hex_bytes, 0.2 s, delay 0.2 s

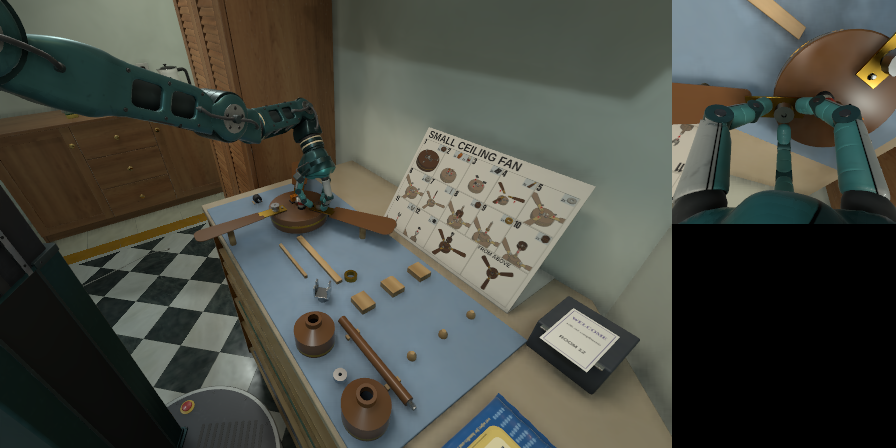R -60 476 778, 0 100 0, -57 0 82, 33, tips 0 -25 152, 21 12 152, -21 12 152. Base. Camera 566, -1 58 81, 100 2 0

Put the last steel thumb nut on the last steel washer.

81580D7627EF7A17AACE38008038078087FC7FE7FD8007FE800800800
